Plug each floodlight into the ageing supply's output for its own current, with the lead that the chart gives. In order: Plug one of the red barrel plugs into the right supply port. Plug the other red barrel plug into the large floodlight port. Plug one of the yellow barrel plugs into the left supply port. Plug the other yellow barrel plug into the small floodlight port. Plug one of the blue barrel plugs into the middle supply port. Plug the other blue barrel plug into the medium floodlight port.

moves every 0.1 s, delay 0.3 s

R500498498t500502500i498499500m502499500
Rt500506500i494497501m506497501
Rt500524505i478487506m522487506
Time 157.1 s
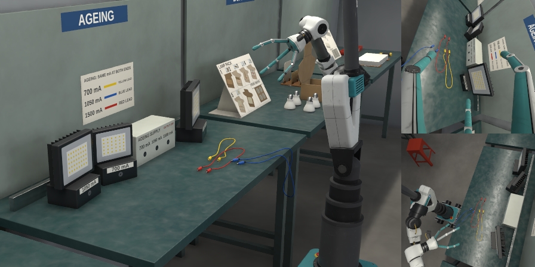C517 R571612849422555470444459572175t500404700i583548700m417548700e665644906

Rt500526506i477487506m523487506
R500499498t500526505i477487505m523487505
Rt500527502i477487502m523487502
Rt500527501i477487501m523487501
Rt500526500i477487500m523487500
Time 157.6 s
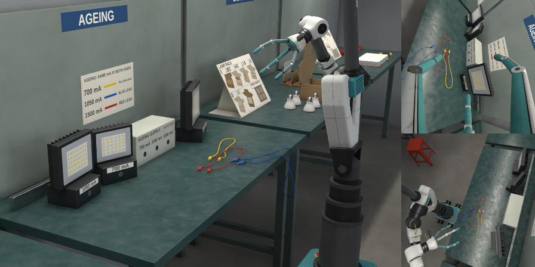C517 R571612849422555470444459572148t500420703i570540703m430540703e665644906

Rt500526497i480488498m520488498
Rt500526496i486491497m514491497
Rt500525494i490494496m510494496
Rt500525492i492496496m508496496
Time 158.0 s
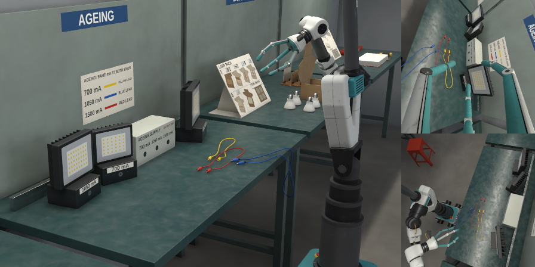C517 R571612849422555470444459572071t500459706i537521707m463521707e665644906

Rt500524491i493496496m507496496
Rt500523490
Rt500522488
Rt500521487
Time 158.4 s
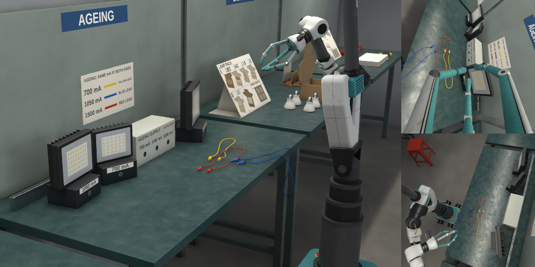C517 R571612849422555470444459572023t500493699i520512702m480512702e665644906

Rt500520486
Rt500519485
R500497496t500518484
Rt500516483
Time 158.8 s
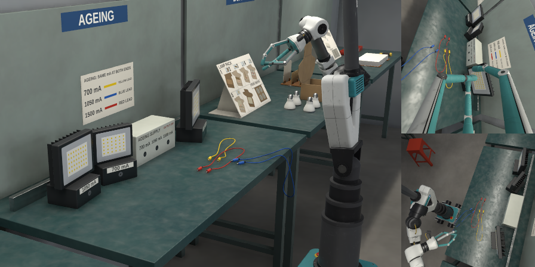C517 R571612849422555470444459572027t500523684i516509700m484509700e665644906

Rt500511486
Rt500506490
hold
R500498498
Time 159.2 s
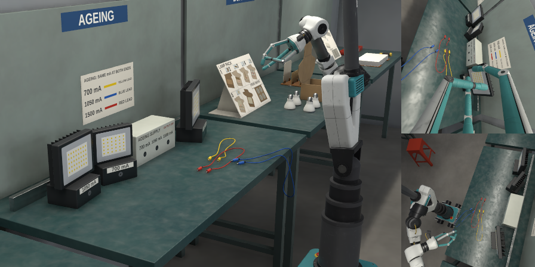C517 R571612849422555470444459572041t500545667i516509700m484509700e665643906

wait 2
R505499498498500496500
R511501498495500492500
R519501497491500486500
R527500495487499481500
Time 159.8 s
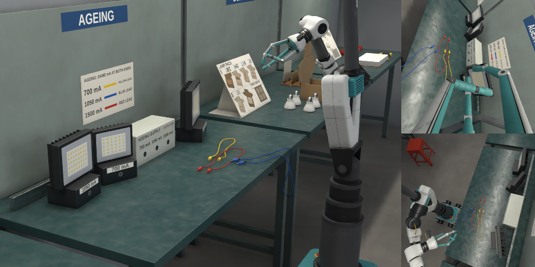C517 R571612849422555470444459572047t500553654i516509700m484509700e665643907

R534496491481497476500
R540491485476495473500
R543482478471493471500
R543474472467491471500
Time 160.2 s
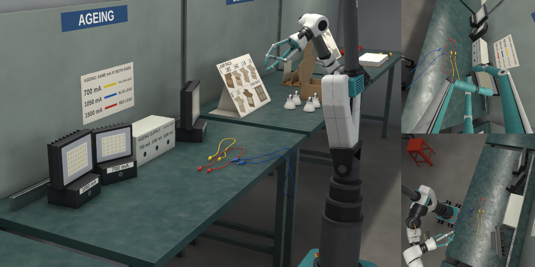C517 R576613848429561465439472575047t500553654i516509700m484509700e667640907

R538466468464490472500
R533460466462488473500
R525455466461488474500
R518452466461487474500
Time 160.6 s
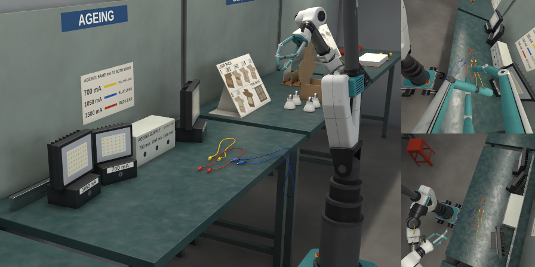C517 R590609841450566443432512573047t500553654i516509700m484509700e668635908

R509451468461488474500
R501451470461489473500e475521496
R491452472461490471500e474523494
R484454473462491470500e473525492
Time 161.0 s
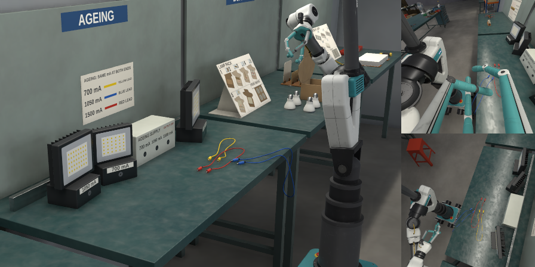C517 R601596830476547415435557550047t500553654i516509700m484509700e663636908

R474458474464492468500e473527491
R466463475466494466500
R457470475468495464500
R451477474470496462500
